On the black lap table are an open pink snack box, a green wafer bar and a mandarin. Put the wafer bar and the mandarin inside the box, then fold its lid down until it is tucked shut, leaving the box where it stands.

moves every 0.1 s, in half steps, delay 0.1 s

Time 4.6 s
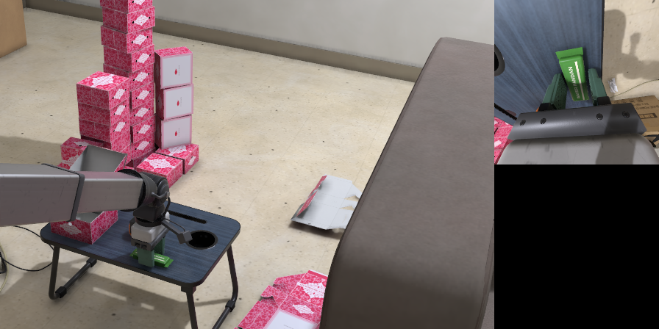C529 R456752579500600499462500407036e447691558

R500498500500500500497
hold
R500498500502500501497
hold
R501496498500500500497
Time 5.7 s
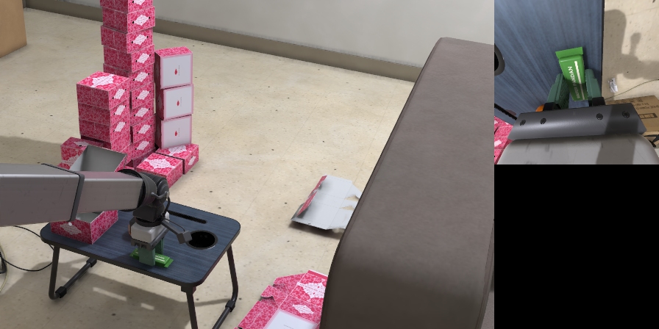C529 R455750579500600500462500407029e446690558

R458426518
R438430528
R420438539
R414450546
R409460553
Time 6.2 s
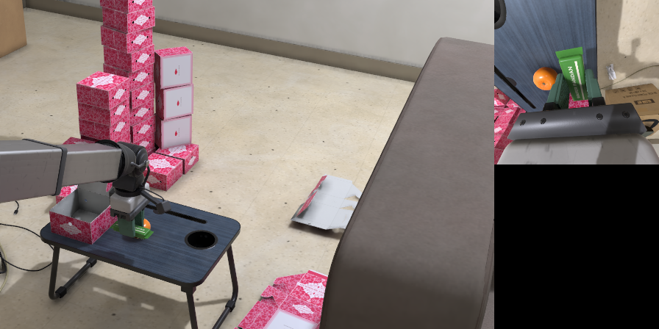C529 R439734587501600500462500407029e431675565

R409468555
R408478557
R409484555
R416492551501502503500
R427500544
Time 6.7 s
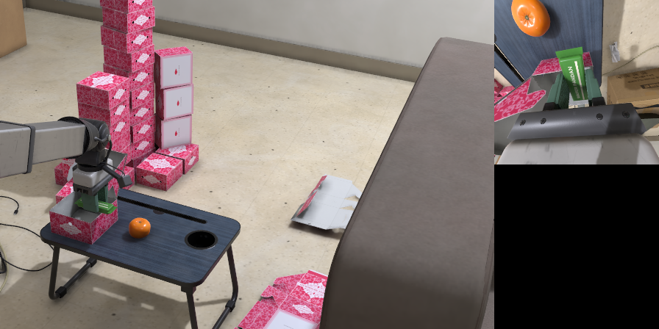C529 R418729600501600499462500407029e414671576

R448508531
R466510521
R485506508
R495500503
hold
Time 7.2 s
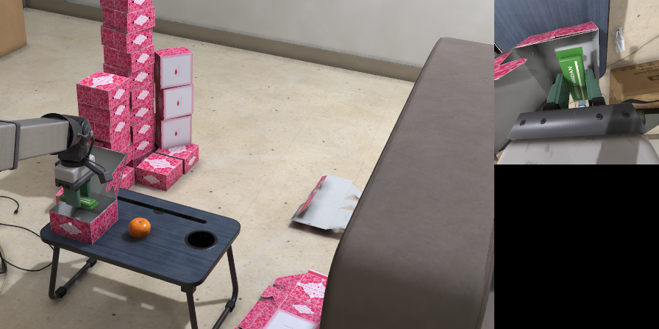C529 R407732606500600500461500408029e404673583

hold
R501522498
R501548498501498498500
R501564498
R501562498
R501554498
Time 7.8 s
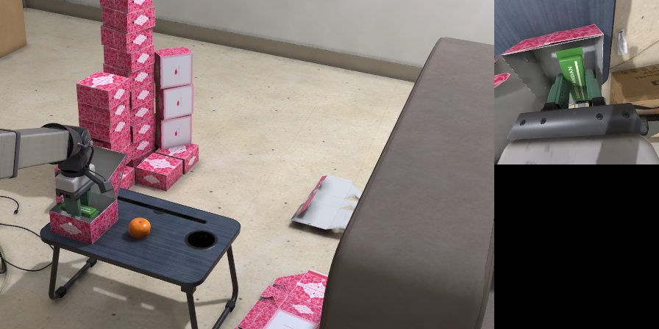C529 R407742606501600500462500407029e403684583

R500542500
R500532500
R500522500502500501509
R500510500
hold
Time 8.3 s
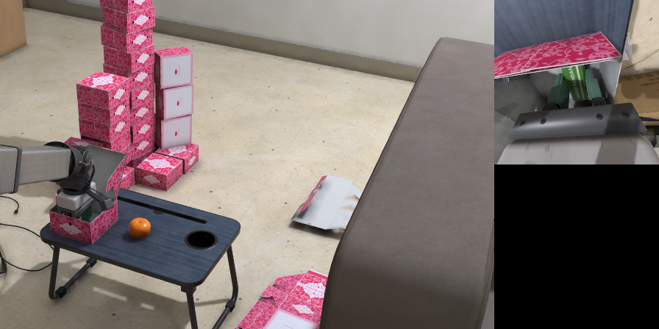C529 R407752606500600501462501407034e403691583

hold
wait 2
R500466500497500501500
R501432498
R503412497
R506416494500498500500
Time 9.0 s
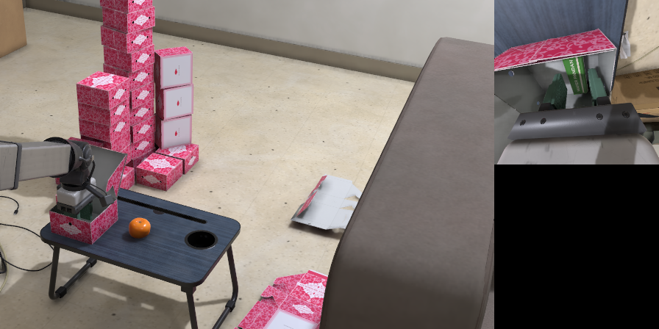C529 R407743606500600500462500407038e404682583

R514430488499488497500
R524448478497474495504
R541460465498458493500
R556464457499448491510
R563476460499442491500
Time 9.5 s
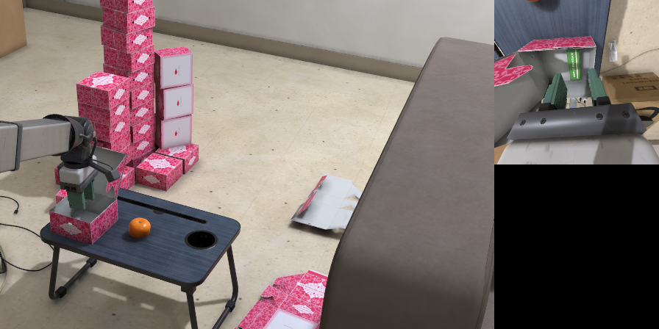C529 R414729600504600499483500401048e409669576

R562488470501442490507
R561502482501442490500
R557510493501442490506
R554520507503442490500
R556526516505442491507
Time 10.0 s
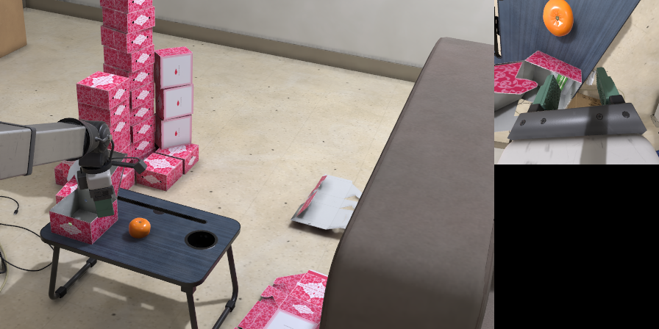C529 R428728595511599503530500405061e417670570

R553532524505446491500
R550534527505452491507
R539530523504464495500
R524520516503478497500
R512508508503490499500
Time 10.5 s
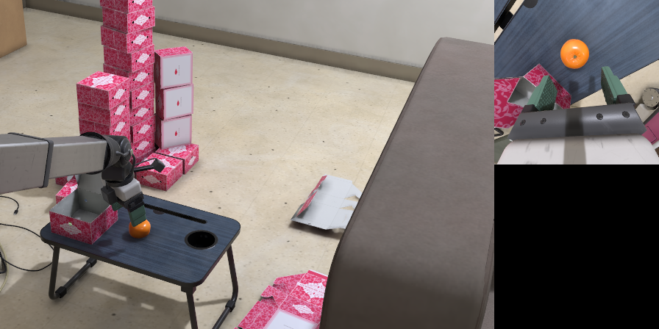C529 R441737601514598513569500428075e428679572

hold
hold
hold
R508518507500500500497
R517538514
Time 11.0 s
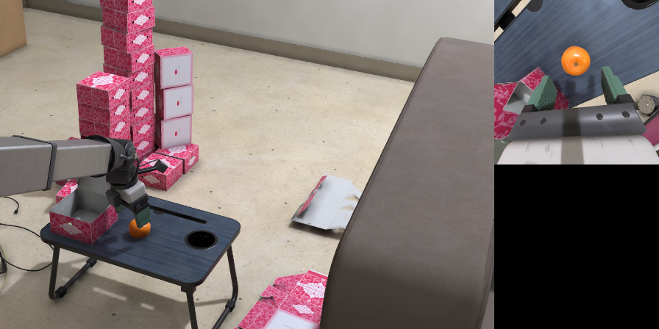C529 R442738601514598515571500430075e429679572

R516544516
R510538509500500500497
R507532504
R506526502500500500497
R504512501
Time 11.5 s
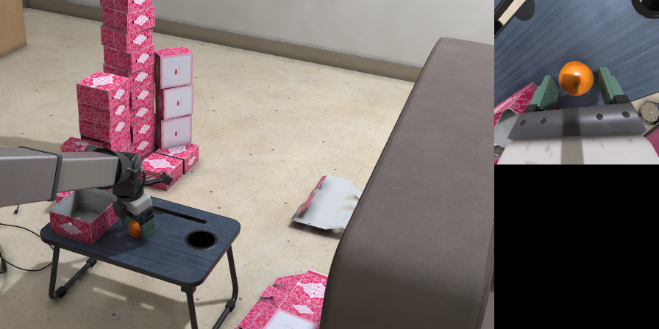C529 R445749604514598514571500430066e432690575

R500502500500500500497
hold
R500498500500500500497
hold
R500496500500500500497
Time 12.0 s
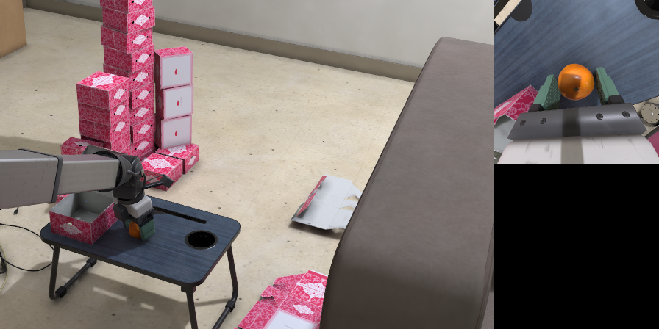C529 R445750604515598514571500430060e432691575

R500496500
R500496500502500501497
hold
R500498500500500500497
hold
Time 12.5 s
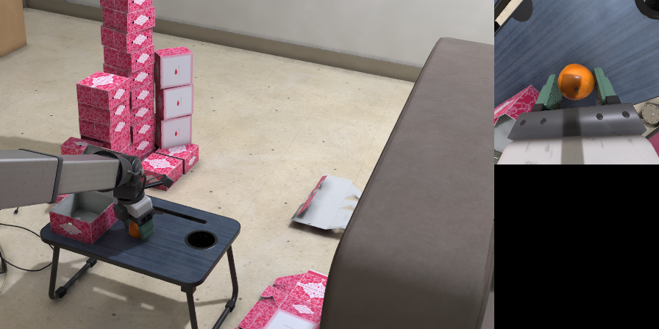C529 R445750605514598515571500430053e432691575

R500498500500500500497
hold
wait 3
R494468494500498500500
R483436486500496500500
R461418473500488500500
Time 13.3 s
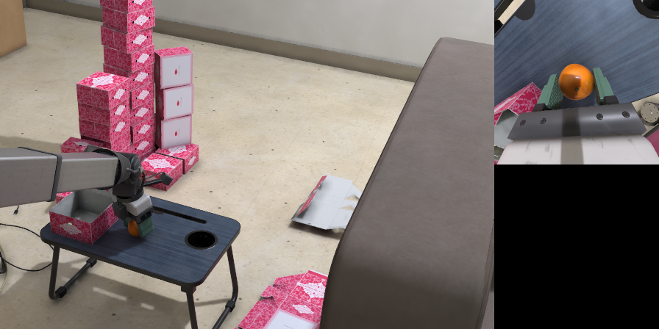C529 R444744603515598515572500431051e430685574

R439420461500480500500
R422426462500474500500
R412432474500472500500
R406452503500472500500
R404472530499474502500
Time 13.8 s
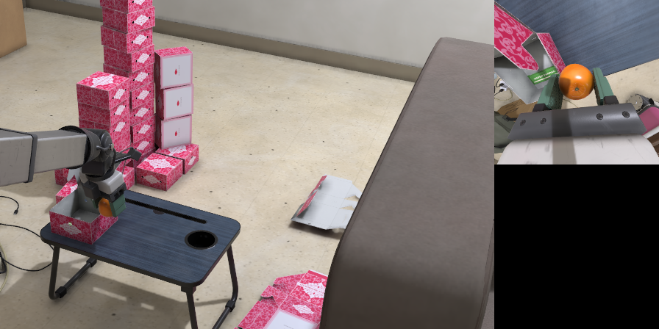C529 R424727597511598518586499448051e413669565

R418496553499476502500
R435510559502480501500
R461516550502486501500
R481514534
R494508517500496500500
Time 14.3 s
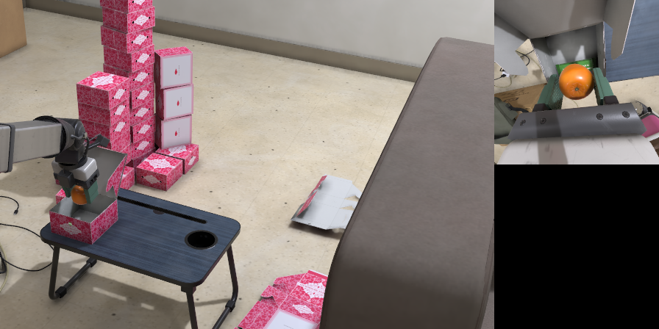C529 R409729609508598519592500462051e402672576

hold
hold
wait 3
R503496499
hold
hold
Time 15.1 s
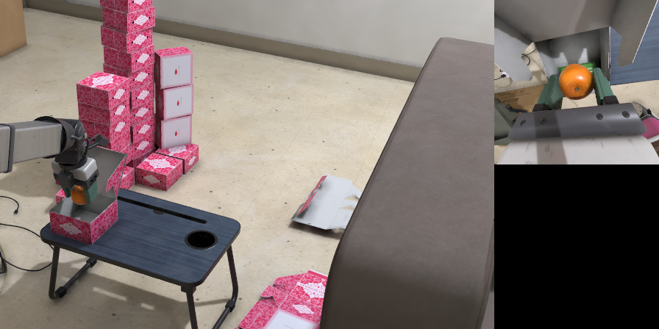C529 R409730610508598519593500462051e402672577

hold
R505520512
R510542522499500502500
R510558526
R509558524
R507552517
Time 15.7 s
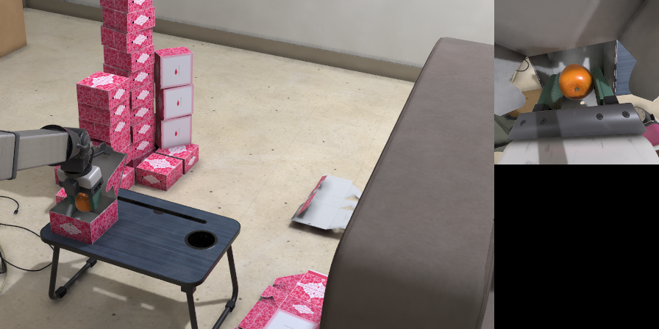C529 R411741615507598519593500462051e404682582

R505542512
R503532505
R503524503500500500511
R502512501
hold
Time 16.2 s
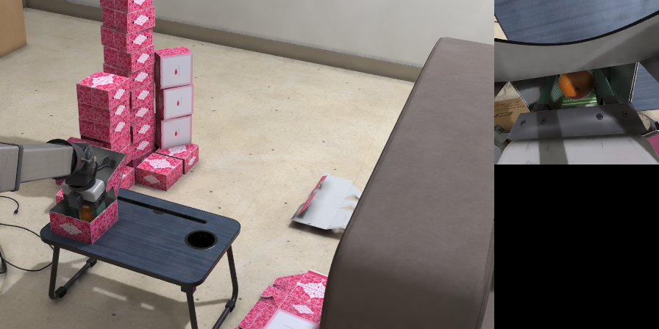C529 R412749617507598519593500462051e404690584

R500496500
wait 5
R500496500
hold
hold
R500498500
R500492500
R497468495
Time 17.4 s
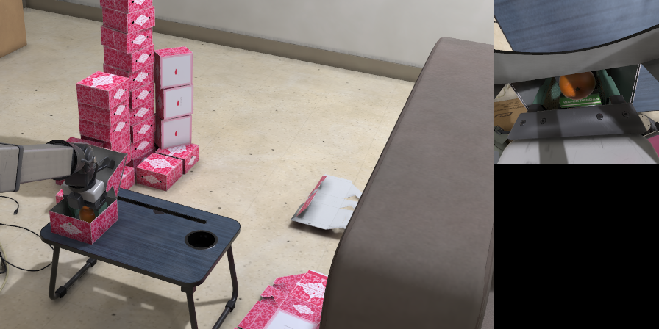C529 R412749617507598519593500462062e404690585

R497440491
R495420488
R497414489
R501408503497500501500
R509406518495500503500
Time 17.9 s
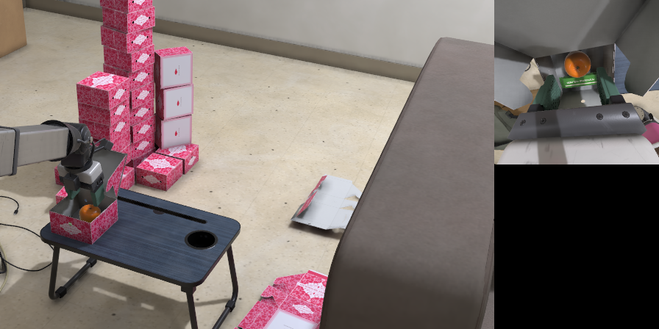C529 R411730615507598518593500462062e404673583

R515402532493500502500
R519404540492500504500
R524410550491500503500
R531420560490500505500
R537442575490500505500
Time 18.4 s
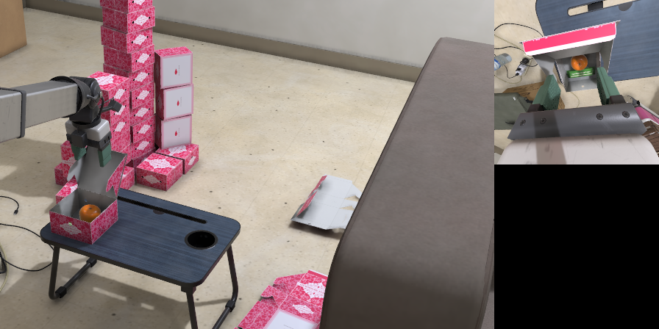C529 R416707626504599511593500462062e410651597

R543466583491500503500
R542496585491500503500
R535518574492500504500
R519540550492500504500
R504552527493500502500
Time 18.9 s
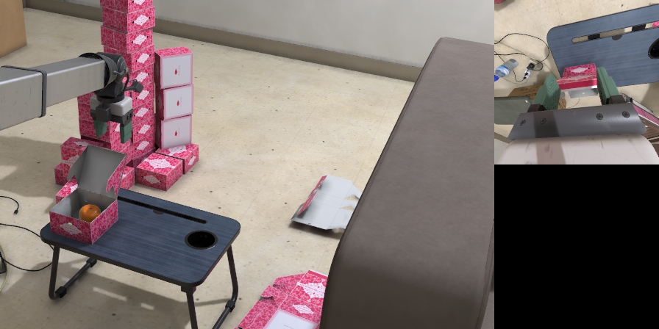C529 R425706645501600503593500463062e419650617

R494546506
R492530498
R495512496500500500500
hold
R501498498
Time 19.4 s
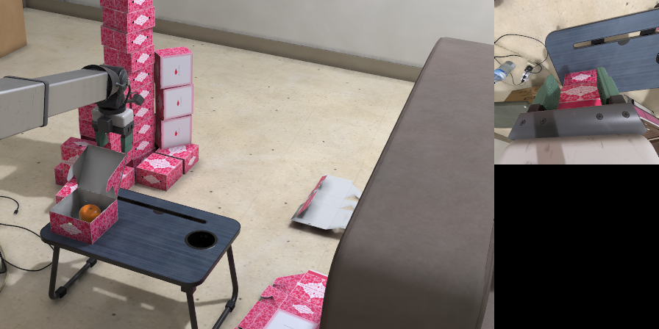C529 R424715646500600501593500463062e419659622

hold
hold
hold
R490484478499500502500
R480474451
R473474433
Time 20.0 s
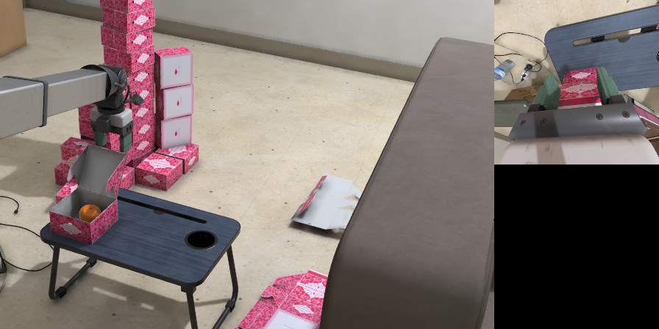C529 R422713642500600500593500463062e417657617

R472484430
R471494428
R471500428
R471508428
R472516430
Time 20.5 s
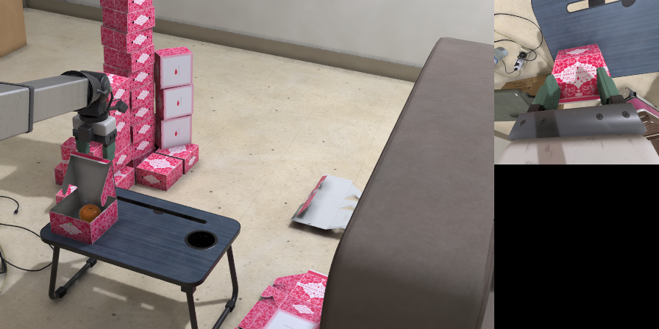C529 R414712623500600500593500463062e410656599

R473526433
R476536438
R480548445
R484554453
R486556464
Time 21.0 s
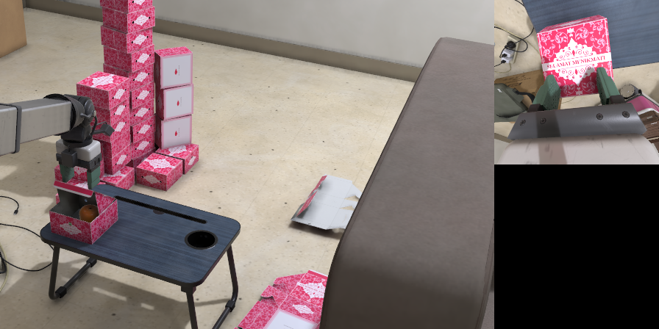C529 R408723608500600500593500463062e405665584

R490552474
R494542486
R497534491
R497528495
R499522496
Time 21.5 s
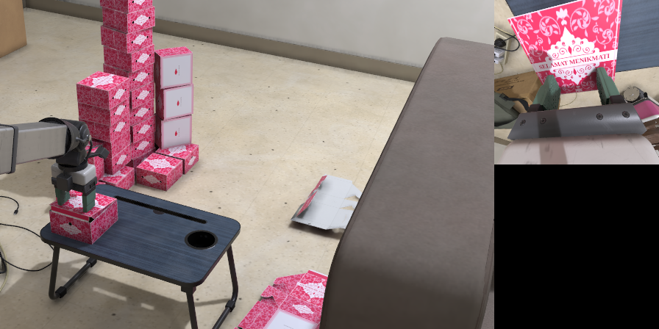C529 R407735604500600500593500463062e403676581

R499512497
hold
R500498500
hold
R501492498500498500509
R501468498
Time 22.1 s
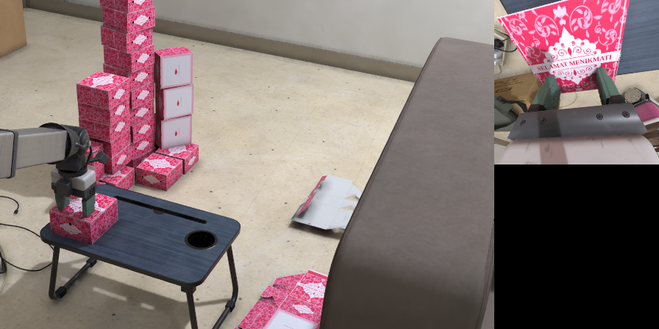C529 R406737604500600500593500463062e403678580

R499440496500500500521
R497416491
R496404486500500500508
R493410483
R493424483500500500503
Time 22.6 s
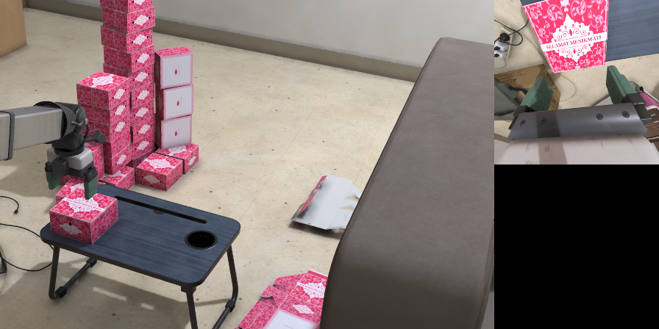C529 R406719602500600500593500463091e402664578

R494448486
R499464491
R499482496
R501492498
hold
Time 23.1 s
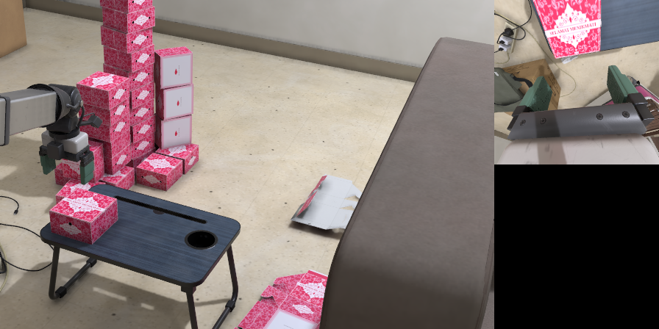C529 R405709599500600500593500463094e401652575

hold
hold
hold
hold
hold
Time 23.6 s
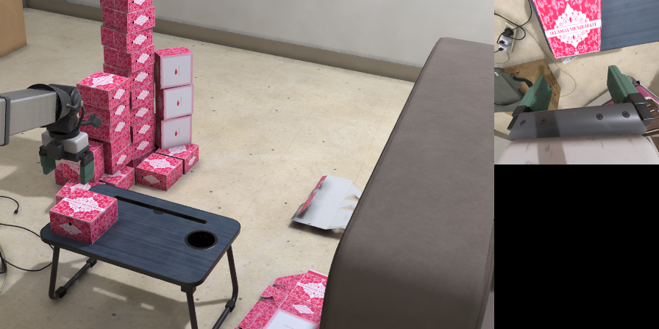C529 R405709599500600500593500463094e401652575

hold
hold
hold
hold
hold
